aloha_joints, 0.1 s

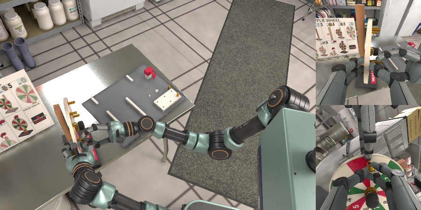R joints 21 -7 82 70 -30 -43, 730 -71 252, 86 50 8, 19 -46 87, 0, tips 0 -5 143, 12 14 148, -12 -1 143. L joints 48 -12 65 36 -71 42, 743 -30 272, 50 -72 -49, -82 -57 0, 6, tips 0 8 144, 12 -15 148, -12 -15 148. Torso joints 762. Base. Camera 438 333 1127, 6 -58 -81, -98 -20 8
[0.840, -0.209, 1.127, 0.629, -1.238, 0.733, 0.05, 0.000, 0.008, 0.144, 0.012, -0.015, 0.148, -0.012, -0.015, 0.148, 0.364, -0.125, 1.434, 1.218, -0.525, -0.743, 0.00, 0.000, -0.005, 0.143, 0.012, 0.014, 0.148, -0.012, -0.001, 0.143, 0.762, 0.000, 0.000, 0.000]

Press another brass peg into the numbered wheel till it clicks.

[0.842, -0.210, 1.123, 0.637, -1.243, 0.731, 0.00, 0.000, -0.011, 0.133, 0.012, 0.007, 0.140, -0.012, 0.008, 0.139, 0.358, -0.124, 1.440, 1.230, -0.525, -0.750, 0.00, 0.000, 0.013, 0.133, 0.012, -0.009, 0.138, -0.012, -0.010, 0.139, 0.762, 0.000, 0.000, 0.000]
